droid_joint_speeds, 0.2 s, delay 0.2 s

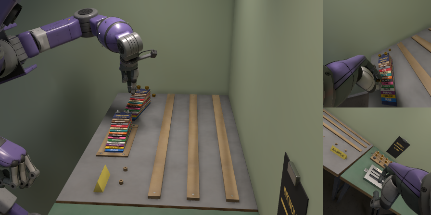R joints 131 117 -85 130 -94 67 -165, 348 -432 124, 0 -1 -100, 100 0 0, 16, tips 17 25 107, 17 69 108, 6 44 74, -10 40 66. L joints 142 46 -112 102 88 -115 156, 488 293 107, 1 1 -100, 27 -96 -1, 7, tips 15 -35 124, 24 -57 126, 6 -57 125, -10 -43 55. Torso joints 354. Base. Camera 706 -1086 558, -7 93 -35, 100 8 0

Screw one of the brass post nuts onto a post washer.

[0.00, 0.00, -0.02, -0.01, -0.01, -0.02, -0.01, 0.83, 0.000, 0.000, 0.000, 0.000, 0.000, 0.000, 0.000, 0.000, 0.000, 0.000, 0.000, 0.000, 0.50, -0.71, -0.90, -0.38, 0.99, 0.55, 0.44, 1.00, 0.000, 0.000, 0.000, 0.000, 0.000, 0.000, 0.000, 0.000, 0.000, 0.000, 0.000, 0.000, 0.004, 0.000, 0.000, 0.00]
